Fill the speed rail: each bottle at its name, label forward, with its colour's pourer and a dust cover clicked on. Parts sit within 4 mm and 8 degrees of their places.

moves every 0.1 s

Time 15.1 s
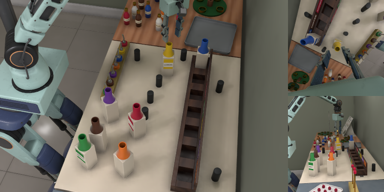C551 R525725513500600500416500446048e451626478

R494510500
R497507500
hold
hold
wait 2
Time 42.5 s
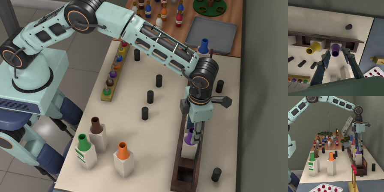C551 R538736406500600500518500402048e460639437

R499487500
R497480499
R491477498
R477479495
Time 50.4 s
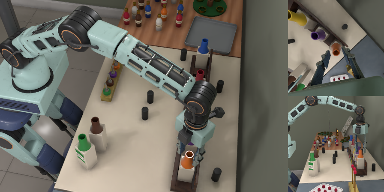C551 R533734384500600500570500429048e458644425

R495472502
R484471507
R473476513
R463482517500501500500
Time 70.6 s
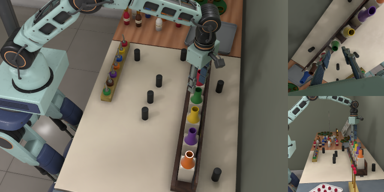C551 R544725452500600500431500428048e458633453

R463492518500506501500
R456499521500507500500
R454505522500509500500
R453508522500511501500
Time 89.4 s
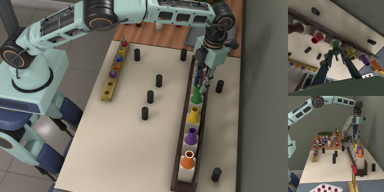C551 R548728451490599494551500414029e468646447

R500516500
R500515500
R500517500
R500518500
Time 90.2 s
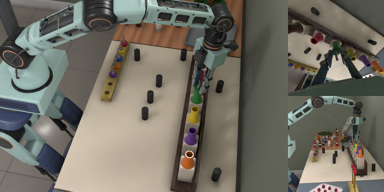C551 R548729451490599494551500414029e469646447

R500501500
R500497500
R500496500
hold
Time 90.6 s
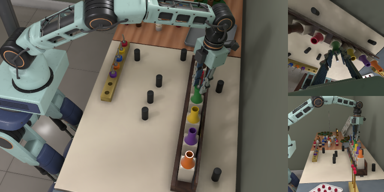C551 R548728451490599494551500414029e468646447

hold
hold
R500501500
R500503500500500500518
hold
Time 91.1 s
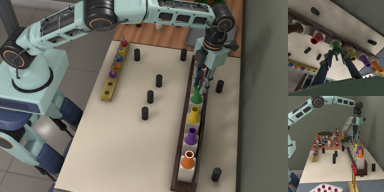C551 R548729451490599494551500414033e469646447

R500499500
hold
hold
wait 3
R500495500
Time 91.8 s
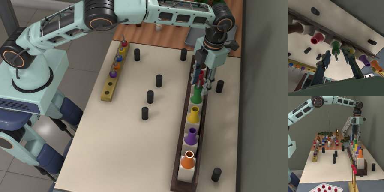C551 R548728451490599494551500414047e469646447

R500487500
R500475500e497497500
R498466500e496495501
R492463499e491488501
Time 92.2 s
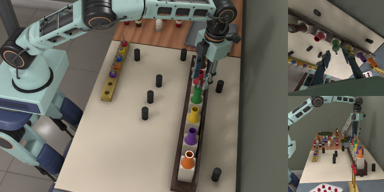C551 R548718451490599494551500414047e467644447

R484465501500499500500
R472472501500497500500
R461483502500496500500
R454494505501496499500
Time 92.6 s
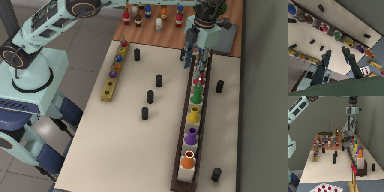C551 R536707451491599493555500416047e456632446

R451502510501495499500
R452509517501494499500
R455514523501494500500
R457516527502493500500
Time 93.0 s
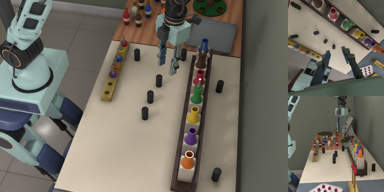C551 R516710458494600494561499421047e436618449

R460516529502493499500
R462517530501493499500
R463518532501493500500
R464520533502493500500
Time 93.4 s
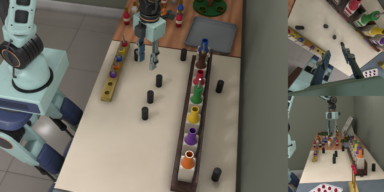C551 R499718471496600495570499428047e424611455

R465520533502493499500
R465520533502493499500
R466520533502493499500
R467522532502494500500
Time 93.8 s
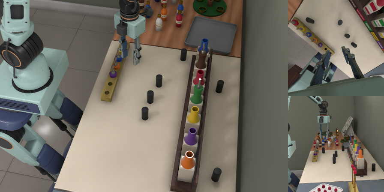C551 R484727486499600497577499436047e416609461

R467523532502494500500
R469527530502495500500
R471530528501496499500
R476532523501497500500e520505499
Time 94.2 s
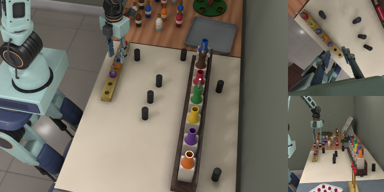C551 R470738499500600499581499442047e416609464

R482530517501497500500e525506498
R490524509
R497515504
R499507501
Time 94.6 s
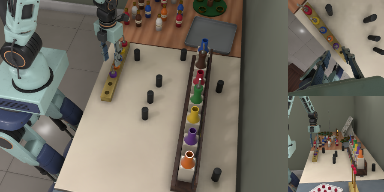C551 R465749504500600499583499444047e425611464

R500502500
hold
hold
hold
R500504500
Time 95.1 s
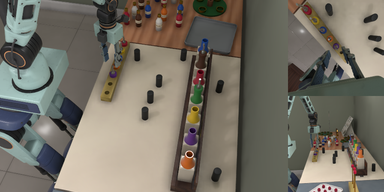C551 R465749504500600500583500444047e426612464

R500511500
R500519500
R500525500
R500529500
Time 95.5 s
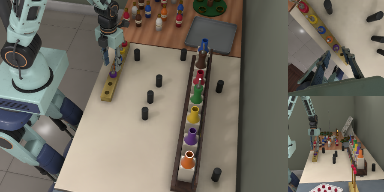C551 R465757504500600500583500444047e434615465

R500528500
R500521500
R499513500500500500460
R500507499500500500460
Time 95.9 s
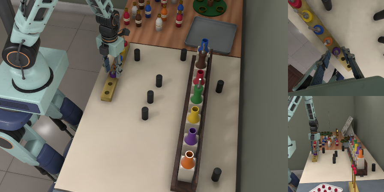C551 R465766504500600500583500444046e442619469

R500504500501500500460
R500501500501500499464
R500501500500500500500
hold
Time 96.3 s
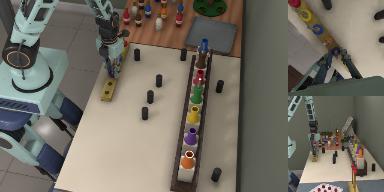C551 R465767504500600500583500444030e443620469

hold
hold
hold
R500494500
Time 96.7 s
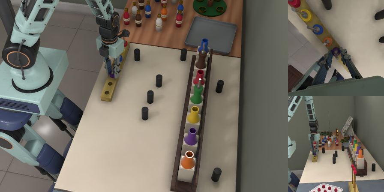C551 R465767504500600500583500444029e443620469

R500487500
R501478499
R503472496
R511471486500500500500
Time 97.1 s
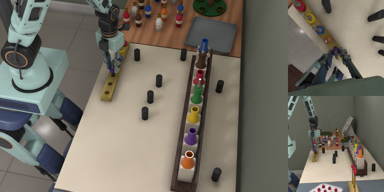C551 R466757502500600500583500444029e435615465

R518474476
R525476467
R529478462
R530480459
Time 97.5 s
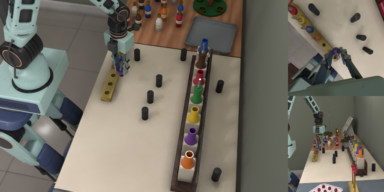C551 R477747488500600501583501444029e427612457

R532481458
R532482458
R531483459
R532483458
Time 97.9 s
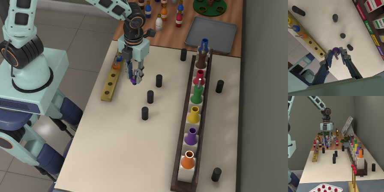C551 R491739469499600501583501444029e426613451

R531483459
R531483459
R532483458
R531484458
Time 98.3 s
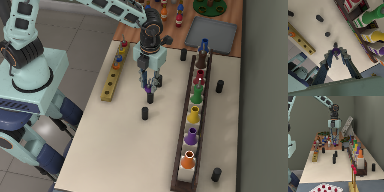C551 R504731451499600500583501444029e429615443

R532484458e512511479
R532483458e513513478
R531483459
R531484459
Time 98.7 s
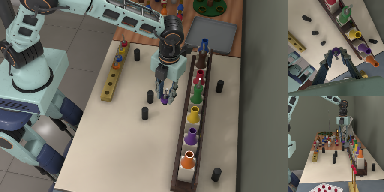C551 R518724433499600500583501444029e436621434

R532485459
R533486457
R532488458500500499500
R529493461
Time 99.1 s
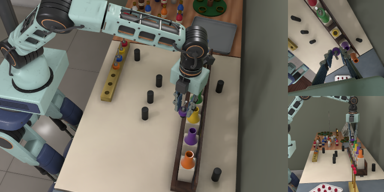C551 R532718415499600501583501444029e445631427

R525498466
R516504479
R509507490
R503505496
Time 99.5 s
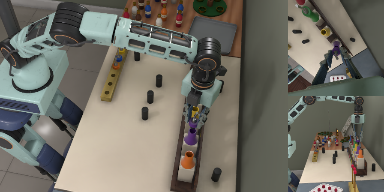C551 R538720407500600500583501444029e452639423

hold
hold
hold
hold
R501503500
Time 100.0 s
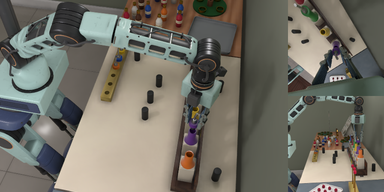C551 R538720406500600500583500444029e452639423

R501506501
R501511501
R500514500
R500516500
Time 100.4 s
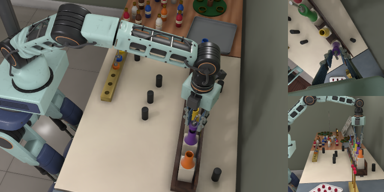C551 R538724407500600500583500444029e453640423

R500517500
R500517500
R500516500
R500515499
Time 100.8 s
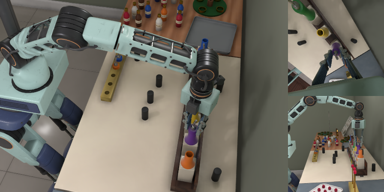C551 R538729407500600500583500444029e454642422

R500517500
hold
hold
R500511499
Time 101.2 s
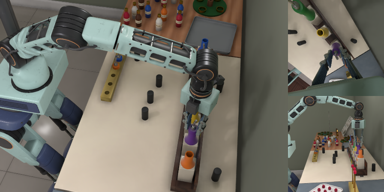C551 R538729407500600500583500444029e454642422

R500505499
R500501500500500500500
R500497500
hold
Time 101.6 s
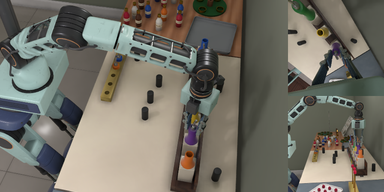C551 R538729407500600500583500444029e453641422

R500496500
hold
hold
hold
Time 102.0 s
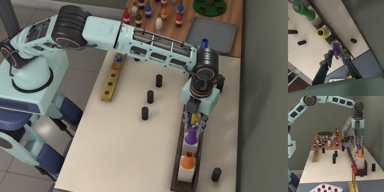C551 R538728407500600500583500444029e453641422

R500502499
R500504499500500500518
R500502500
R499499501
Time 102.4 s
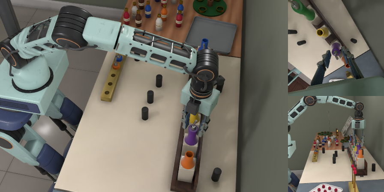C551 R538729407500600500583500444048e453641422

hold
R500500500
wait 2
R500494500
R500486500
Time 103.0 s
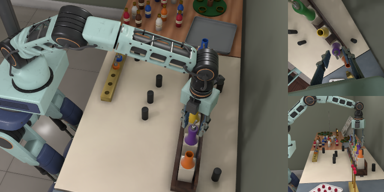C551 R538728407500600500583500444048e453641422

R500473500
R499461501
R497453505
R493450510e492488508
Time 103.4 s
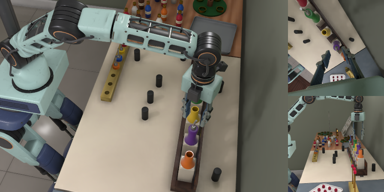C551 R537712407500600500583500444047e451637425

R488458519e486483510
R482468528e481476513
R476483538
R472494543
